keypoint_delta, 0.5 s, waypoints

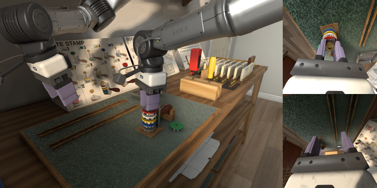R -198 169 413, 19 96 21, -74 0 67, 62. L 26 223 479, 0 100 0, -43 0 90, 25. Base. Camera 1157, 0 37 93, 100 -1 0

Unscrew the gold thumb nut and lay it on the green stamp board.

R500500500 L500500501482500461517500539
